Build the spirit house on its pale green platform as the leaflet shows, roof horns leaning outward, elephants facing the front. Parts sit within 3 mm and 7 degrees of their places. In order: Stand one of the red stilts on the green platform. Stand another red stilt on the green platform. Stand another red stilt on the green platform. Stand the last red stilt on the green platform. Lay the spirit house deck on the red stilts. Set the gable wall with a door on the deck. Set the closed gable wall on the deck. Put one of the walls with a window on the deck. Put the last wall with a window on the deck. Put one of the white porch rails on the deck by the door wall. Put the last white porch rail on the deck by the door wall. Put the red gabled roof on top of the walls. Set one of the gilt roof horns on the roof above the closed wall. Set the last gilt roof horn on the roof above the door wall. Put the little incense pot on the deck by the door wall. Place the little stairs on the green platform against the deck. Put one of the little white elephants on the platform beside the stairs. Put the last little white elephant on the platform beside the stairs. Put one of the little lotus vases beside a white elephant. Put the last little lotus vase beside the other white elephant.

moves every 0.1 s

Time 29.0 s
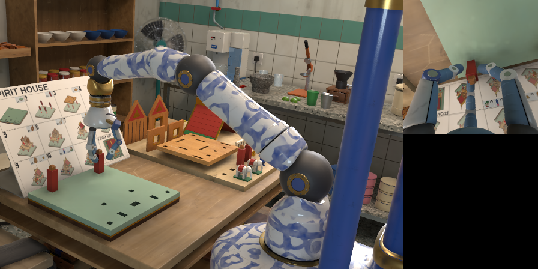C518 R438618550501600500402501481032t500475647i521512646m479511646e504546504

R500488500
R502477501
R514476502
R528481504
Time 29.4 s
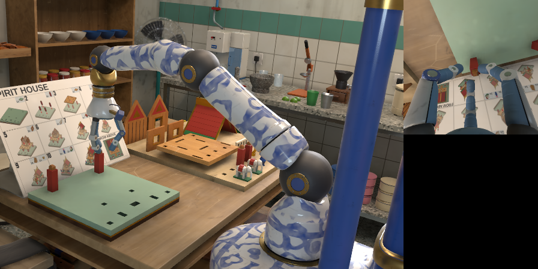C518 R442610551501600500402501481032t500475647i521512646m479512646e506543503

R544484507
R554486509
R560487510
R560487511500500499500
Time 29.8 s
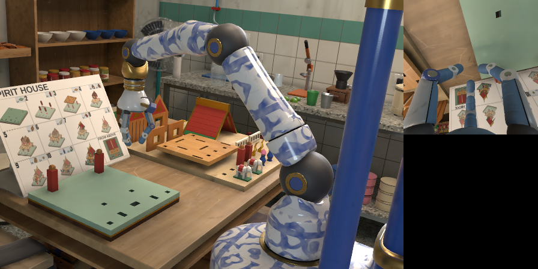C518 R464605555500600500402500481032t500475647i521512646m479512646e520527500

R560488513
R560489514500500499500
R560491516
R560492517
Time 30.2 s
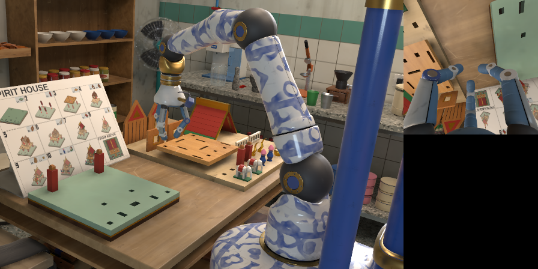C518 R489601561500600500402500481032t500475647i521512646m479512646e534517498

R558494520
R558496522500499500500
R557500526
R555503529
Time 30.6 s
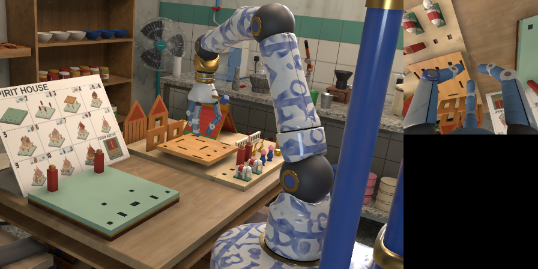C518 R513600571500600500402500480032t500475647i521512646m479512646e544514499

R551509533e507506517
R548514536501500500500
R547518536
R547520533
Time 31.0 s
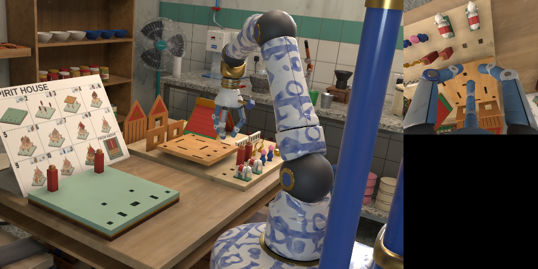C518 R533606586499600500402499480033t500475647i521512646m479512646e547518508

R542518525
R535516517
R523514509
R512514504
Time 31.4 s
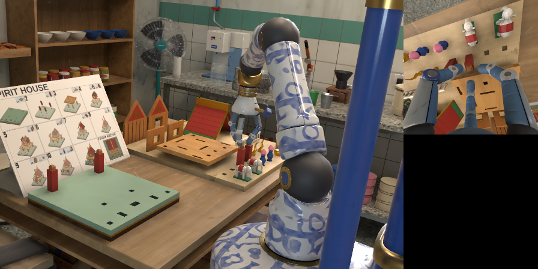C518 R546613593499600500402499480033t500475647i521512646m479512646e551522516

R504511501
R501506500
R500502500
hold
hold
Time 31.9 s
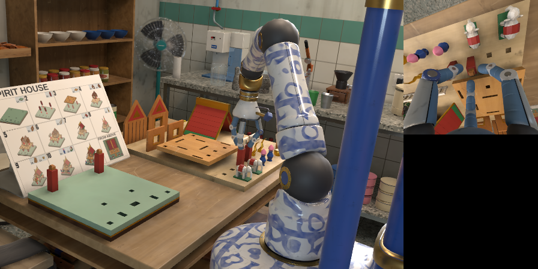C518 R547615593500600501402500480033t500475647i521512646m479512646e551523517

hold
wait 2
R500505500
R500511500
R500514500500499500500
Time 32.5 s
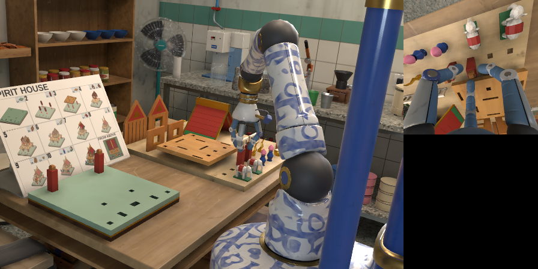C518 R547618593500600501402500479033t500475647i521512646m479512646e551523518

R500513499
R500508499
hold
hold
Rt500504499i498499500m502499500
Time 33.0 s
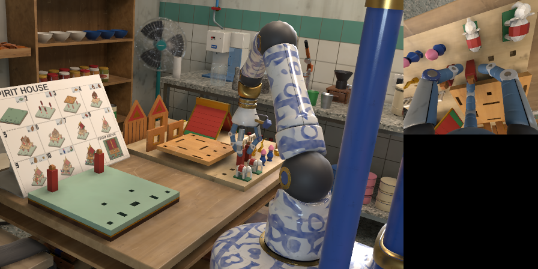C518 R546621593500600501402500479032t500475647i521512646m479512646e550524519

Rt500506499i496498500m504498500
hold
Rt500504500i496498500m504498500
Rt500504500i496498500m504498500
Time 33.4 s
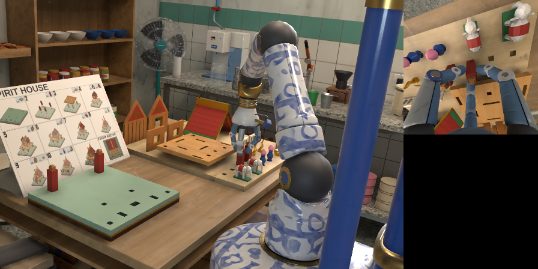C518 R547621593500600501402500479023t500481646i517510646m483510647e550524518

Rt500504500i496498500m504498500
Rt500501499i499499499m501499499
Rt500503498i495497497m505497497
Rt500507497i491494495m509494495
Rt500508497i489494495m511494495
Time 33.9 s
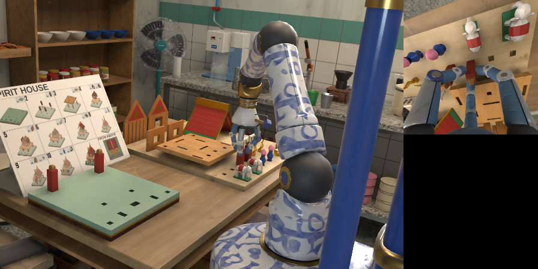C518 R546621593500600501402500479020t500482646i516509646m485509646e550524518

Ri490494495m510494495
hold
Rt500508496
hold
hold
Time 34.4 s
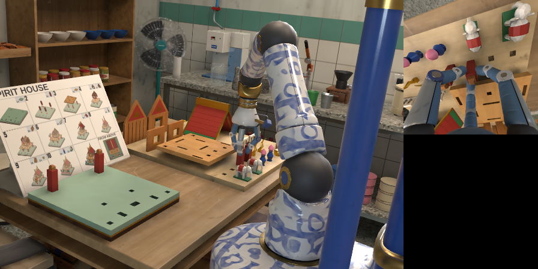C518 R546621593500600501402500479019t500483646i516509646m485509646e550524518

R500493500
R500487500
R499484498
R496485494
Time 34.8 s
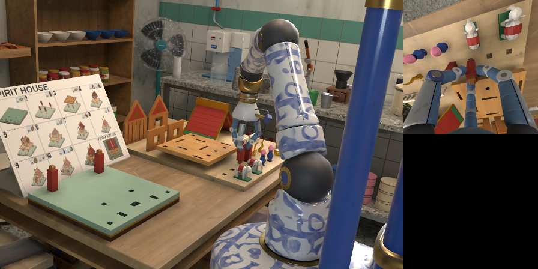C518 R546616592500600501402500479019t500483646i516509646m485509646e551523517

R488488483
R479490472
R470492460
R464492454
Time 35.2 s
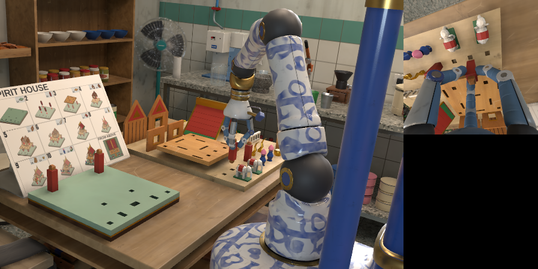C518 R537612579500600501402500479019t500483646i516509646m485509646e550517507

R460493450
R459493450
R458494452
R455495454
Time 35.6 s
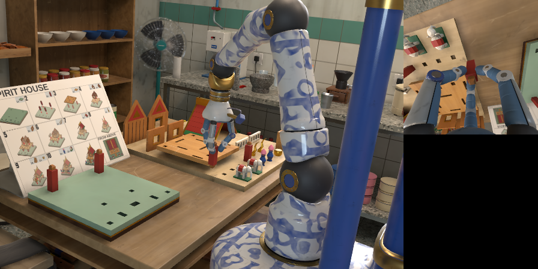C518 R520609559500600502402500479019t500483646i516509646m485509646e549510493

R453496457
R450497458499499501500
R450498459
R449498460
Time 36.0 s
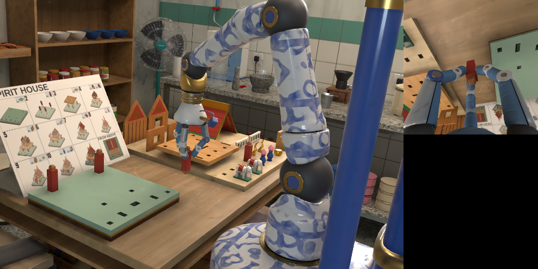C518 R502608543499600501402500478019t500483646i516509646m485509646e547509486

R448498461
R449499461
R450500460
R450500459
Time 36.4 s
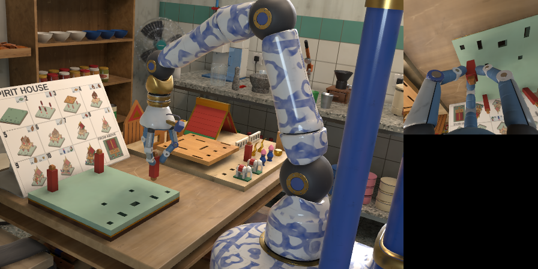C518 R478608524499600501402500478019t500483646i516509646m485509646e541510483

R451500459i491493496
R452500459
R456501460
R461503464e476510491
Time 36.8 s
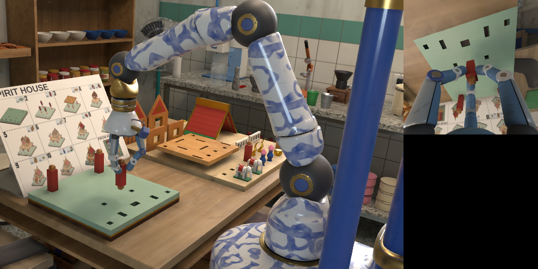C518 R459608507500600501402500478019t500482646i516509646m485509646e531513481

R471506473
R482509483i491494495m508493496
R493509493
R498506499
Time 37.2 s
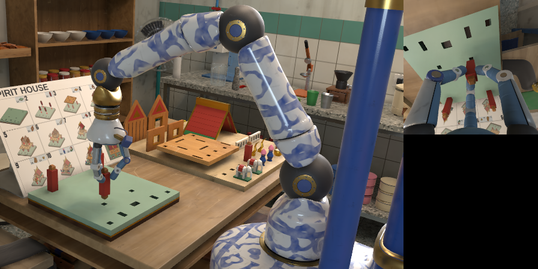C518 R453612501499600501402499478019t500482646i515509646m485508646e525516478

R500503500
hold
hold
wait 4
R500501500500499500500
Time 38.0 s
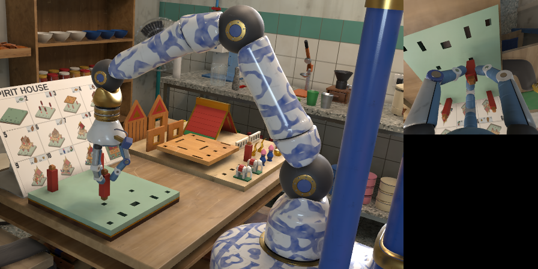C518 R453612501499600501402499478019t500482646i515509646m484508646e524516478

R500503501500498500500
R500505501499498500500
R500505500499498500500
R500506500
